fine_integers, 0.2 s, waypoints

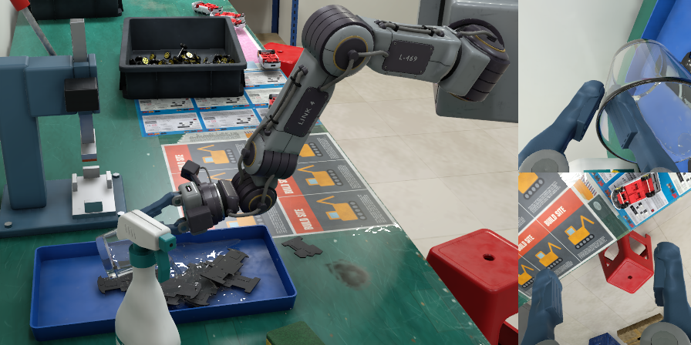R 447 -211 361, 0 0 -100, 0 -100 0, 72. L 520 467 122, 87 46 -16, -14 -8 -99, 2. Base. Camera 198 1383 713, 14 -88 -46, -98 -17 3
44656,-21110,36097,31407,-5,-5,7200,51984,46676,12167,-15451,9284,-7886,235,0,0,0

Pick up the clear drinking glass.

44680,-21085,36103,31414,-4,-1,7200,51914,46689,12045,-15147,9105,-8001,0,-25,11,3
